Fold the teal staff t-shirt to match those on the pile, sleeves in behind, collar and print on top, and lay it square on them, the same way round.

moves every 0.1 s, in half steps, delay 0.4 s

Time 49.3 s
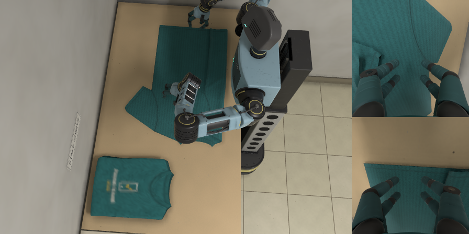C568 R530896545476597502597524493043t519470631i519530631m481530631r481471631e618830559 L496896436460591513414458528043t519530631i519470631m481470631r481530631e511811361

hold
hold
R492498498 L488498496499498498500
R481498500501500497500 L475498494499496494500
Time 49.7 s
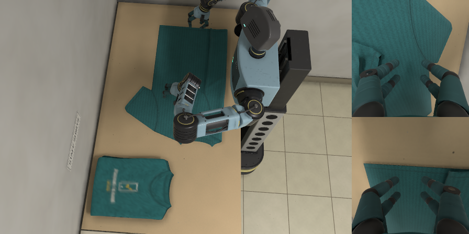C568 R530896545476597502597524493043t519470631i519530631m481530631r481471631e618830559 L496896436460591513414458528043t519530631i519470631m481470631r481530631e510811361

R469498500500500496500 L462498493497496492500
R463500502499500494500 L456498490497494492500t500501500i500499500m500499500
R459500502499502494500 L450498489496494490500
R456498501501502494500 L446498489498492489500
R453498501501502494500 L443498488497492488500
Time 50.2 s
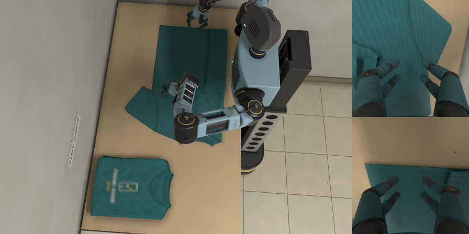C568 R528896545477597502597523493043t519470631i519530631m481530631r481471631e616830560 L494896435462592512413460527043t519530631i519470631m481470631r481530631e510811361

R449500501500500493500 L440498488497492488500r500501500e496502509
R447500502499500494500 L436498488496492486500e495500515
R444500502500502493500 L433498487496492486500
R443500503500502493500 L433498487496490486500
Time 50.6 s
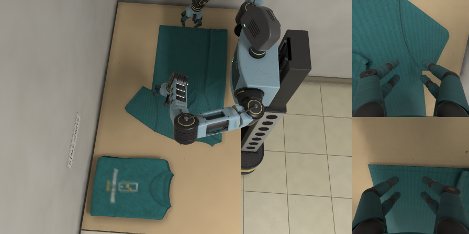C568 R522896546480598501598520492043t519470631i519530631m481530631r481471631e605829565 L486896434467594509410465525044t519530631i519470631m481470631r481530631e510812360

R443502503500502493500 L433498487496490486500t500501500i500499500m500499500r500501500
R443502503500500493500 L434498489496490486500
R444502502500500493500 L437500490496492486500
R446504501500500493500 L440504490499494487500
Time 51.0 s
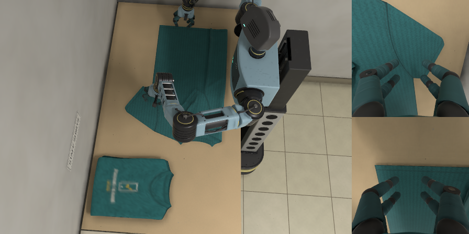C568 R511897546486599501599514491043t519470631i519530631m481530631r481471631e592827568 L473896432476597505405476521044t519530631i519470631m481470631r481530631e509812362

R447506502500500493500 L443508491499494487500r500501500
R452508502500500493500e434488489 L445510492500494488500
R453508501499500494500e438490484 L451512493500494488500
R459508502500500496500e444492483 L455514493501496490500
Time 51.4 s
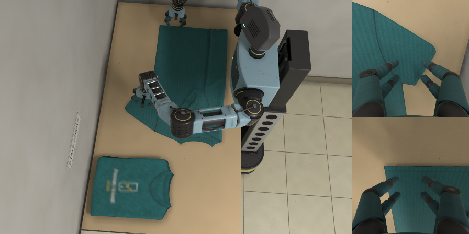C568 R500898547492600501599509491043t519470631i519530631m481530631r481471631e578825569 L461896430486599501402486515046t519531631i519469631m481469631r481531631e508816367

R462508500500500496500e449492482 L461514494499496491500t500501500i500499500m500499500
R468506501501500494500e453498485 L465512493500496493500
R472504501e460498485 L474510495499496494500
L483506496
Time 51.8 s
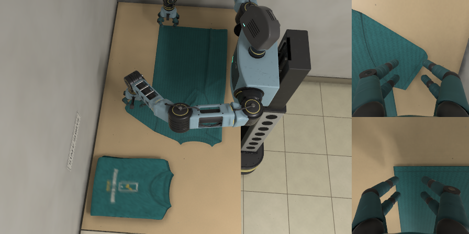C568 R491899548497600500600503491043t519470631i519530631m481530631r481471631e566823567 L451898429495600500401495512046t519531631i519469631m481469631r481532631e506821375

R493500497
L501500497501500502500
R502498496500500500500 L503498498
hold
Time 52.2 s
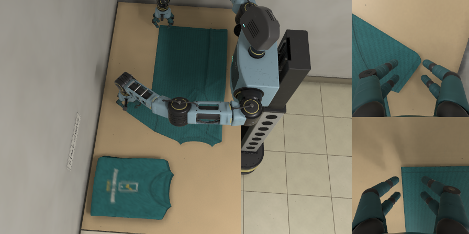C568 R485901548500600500600500491043t519470631i519530631m481530631r481471631e558822564 L445901428500600500400500510047t519532631i519468631m481468631r481532631e505826384

R502498499
L503500498
R503504501 L505504497
R504510500 L508510497
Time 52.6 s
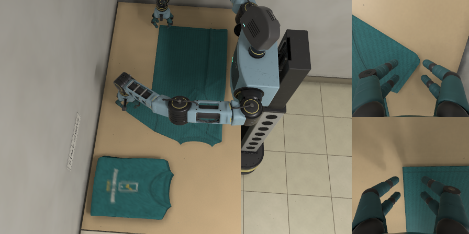C568 R485901548500600500600500490043t519470631i519530631m481530631r481471631e557822563 L444901428500600500400500510047t519532631i519468631m481468631r481532631e506827385

R504516500 L508518497
R504520500 L508522497
R504524500 L508524497
R506526501 L509526499
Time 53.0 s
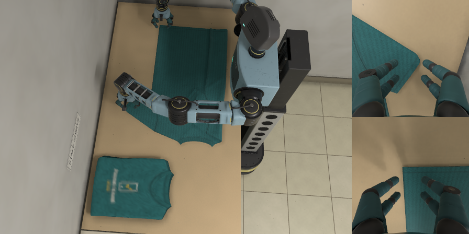C568 R485902549500600500600500491043t519470631i519530631m481530631r481471631e556822563 L444902428500600500400500510047t519532631i519468631m481468631r481532631e506827385

R506526501 L509526499
R504524500 L511526498
R504522500 L508520497
R503518501 L508516497
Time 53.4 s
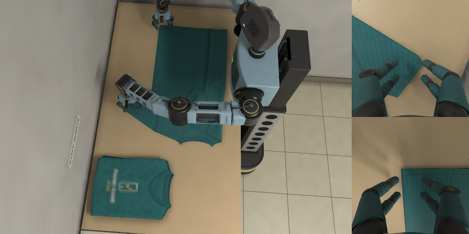C568 R485906549500600500600500491043t519470631i519530631m481530631r481471631e556823563 L445906428500600500400500510047t519532631i519468631m481468631r481532631e506829385

R503510501 L505510497
hold
hold
hold
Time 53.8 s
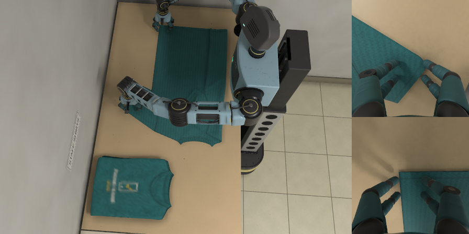C568 R486910549500600500600500491043t519470631i519530631m481530631r481471631e555825563 L446910428500600500400500510047t519532631i519468631m481468631r481532631e506831385

hold
R502500499 L503500498
R502502499 L503502498
R503504498 L503504498
R502504496 L503506498
R501506497 L503506498
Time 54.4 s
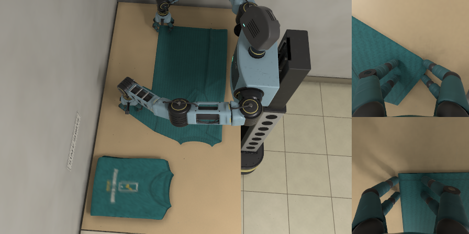C568 R486911549500600500600500491043t519470631i519530631m481530631r481471631e555825563 L447911428500600500400500510047t519532631i519468631m481468631r481532631e506832385

R501506497
Ri500501500 L502504499
hold
Li500499501
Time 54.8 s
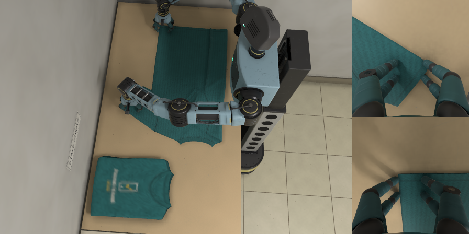C568 R486912549500600500600500491043t519470631i519529631m481530631r481471631e555825563 L447912428500600500400500510047t519532631i519468631m481468631r481532631e506832385

Lm500499500
Li500499501r500501500
R502502499t500501499i500500501r500502499 L502506499t500499500i500500501m500500501r500499500
R503504498t500505499i500494499m500494499r500507498 L503504498t500495499i500508499m500508499r500492499
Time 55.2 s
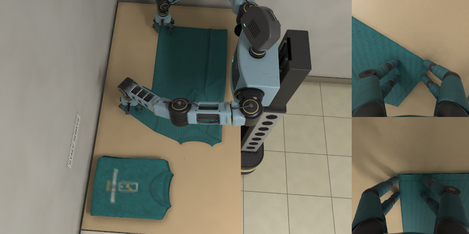C568 R486912549500600500600500491043t519470631i519529631m481529631r481471631e554825562 L447912428500600500400500510047t519532631i519469631m481469631r481532631e506833386

Rt500509498i500488498m500488498r500513497 L505504497t500489498i500517497m500517497r500483497
R505504497t500514497i500478494m500478494r500522494 L505504497t500481495i500529491m500529491r500472491
R503502498t500519494i500471489m500471489r500528489 L505504497t500480494i500530489m500530489r500471489
R505502497t500514496i500479493m500479493r500520493 L505502497t500487496i500519493m500519493r500482493
R506500499t500507498i500491497m500490497r500509497 L508500497t500495500i500506499m500507499r500494499
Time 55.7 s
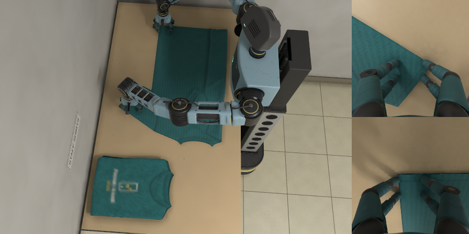C568 R486912549501600500600499491039t519473631i519528630m481528630r481474630e554825562 L447912428500600500400500510042t519529630i519471631m481471631r481528631e506833386

R509500499t500502501i500499501m500496500r500504500 L508498497t500500502i500498502m500502501r500499501
R509502499t500497502i500506503m500503502r500496502 L508500497t500505504i500490505m500493504r500507504
R508502497t500493503i500512505m500509504r500490504 L508502497t500509503i500485505m500487504r500512504
R508504497t500494503i500510505 L508502497t500507503i500487505m500488504r500511504
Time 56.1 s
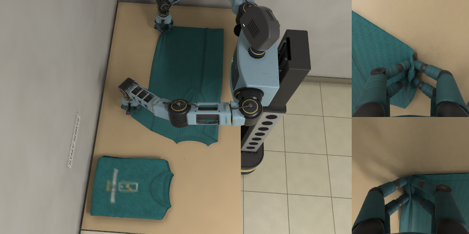C568 R487913549500600500600500491005t519487627i519508625m481511627r481491626e555826563 L448913428500600500400500510001t519512626i519495624m481491626r481508625e506833385

R508504497i500509504m500509504r500492504 L508504497t500506502i500489504m500488504r500507503
R508506497i500506503m500506503r500496502 L508506497t500502501i500494502m500494502r500502501
R508506497t500506498i500495499m500495499r500508498 L509508499t500495499i500504499m500505499r500492498
Rt500513495i500485494m500485494r500519492 L509508499t500488496i500514495m500515495r500482494
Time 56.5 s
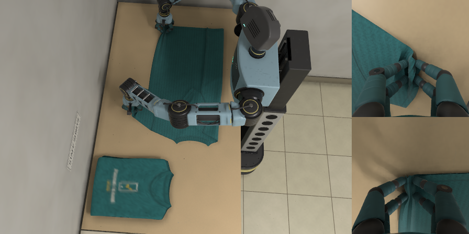C568 R488913549500600500600500490015t519482630i519514629m481514629r481485629e556825563 L449913428500600500400500509014t519517630i519487628m481487629r481516629e506832384

R508506497t500519492i500476488m500476488r500529486 L509506499t500481492i500525488m500525488r500472487
R506502499t500519491i500473485m500473485r500529484 L506504499t500478489i500530483m500530482r500469482
R506502499 L506502499t500484492i500523487m500525485r500475485
R506502499t500519491i500475485m500474485r500530483 L508502497t500483492i500524486m500526485r500474485
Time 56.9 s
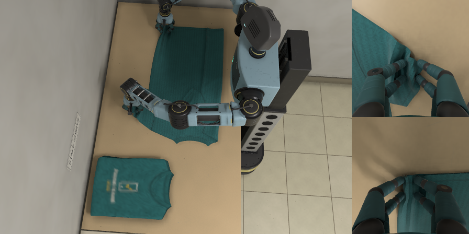C568 R489913549500600500600500490014t519483630i519513629m481513629r481483631e557825563 L450913428500600500400500510017t519519631i519485629m481485629r481517630e506832383

R508502497t500520490i500474484m500473483r500531481 L510502496t500482491i500525484m500527483r500473483
R509504499t500521489i500473483m500472482r500532480 L510504496t500481490m500528482r500472482
R509504499 L508504497i500526483
Rr500532479 L508504497
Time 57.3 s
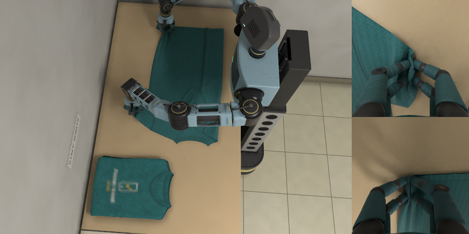C568 R489913549500600500600500490004t519487629i519507627m481508627r481488629e557826564 L450913428500600500400500509001t519511628i519494626m481492627r481509628e506831382

L506504499
hold
hold
hold
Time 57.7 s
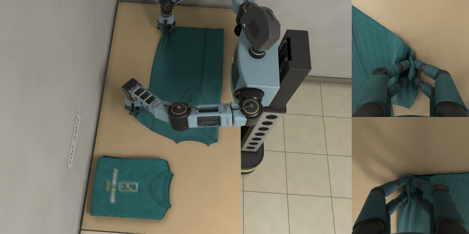C568 R490913549499600500600501490003t519487629i519507627m481507627r481488629e558826564 L451913428500600500400500510001t519511628i519494627m481493627r481509628e506831380

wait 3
L503506498
hold
hold
R504500500 L504496500
R504498500 L504486500
R503494498 L506476499
R503492498 L508470497
R505490497 L510466496
R505488497 L508464497
R505486497502500499500 L511464498
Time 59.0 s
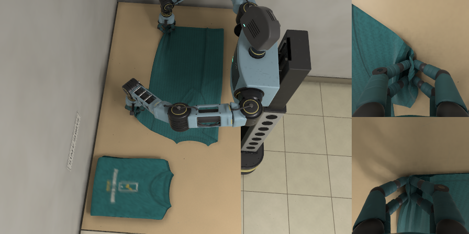C568 R490913549500600500600500490003t519487629i519507627m481508628r481488629e559826564 L452913428500600500400500509001t519511628i519494627m481493628r481509628e506830380

R504486500 L512464497
R506486499 L515462498
R506486499 L517460497497500499500
R508486497 L521458496
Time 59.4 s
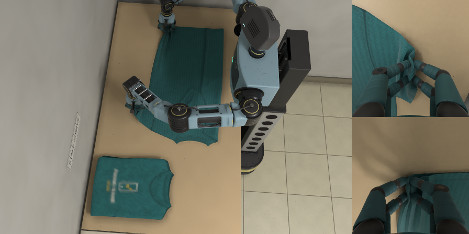C568 R491912549500600500600500490003t519487629i519507627m481508628r481488629e559825565 L453907428500600500400500510000t519511628i519494627m481493628r481509628e506827377

R508486497 L526458496
R510486496 L530458495
R512484497 L533458496502500499500
R512484497 L536458494
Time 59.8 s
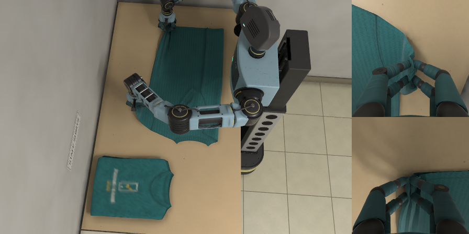C568 R491909549500600501600500490003t519487629i519507627m481508628r481488629e560825565 L455900427500600500400500510000t519511628i519494627m481493628r481509628e506822374

R512484497 L539458495
R515486498499500503500 L545460496
R517486497 L548462494
R517486497500500504500 L553462495r500471481
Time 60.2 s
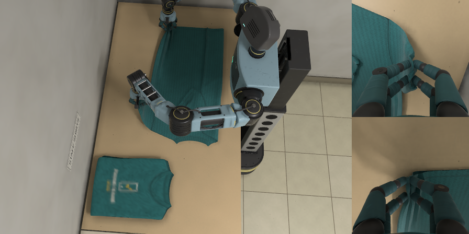C568 R493907549500600501600500490003t519487629i519507627m481508628r481488629e562824566 L460893427499600499400499509000t519511628i519494627m481493628r481509628e507817370

R518486496500500504500 L557464493500500496500
R518486496500500507500 L559468492
R520488497500500507500 L561474492
R521490496500500507500 L564476493
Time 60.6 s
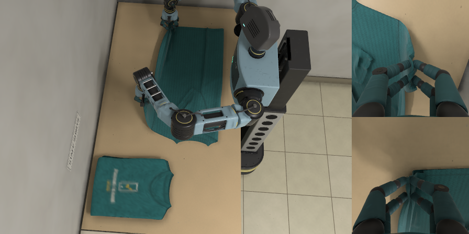C568 R495905548499600500600501490003t519487629i519507627m481508628r481488629e566824567 L467886426499600500400499509000t519511628i519495627m481493628r481509628e509813364

R521490496501498509500 L567480494
R522492498501498509500 L567484494500500496500e513482480
R524492497501500509500 L568488493
R524496497501500509500 L568494493500500496500
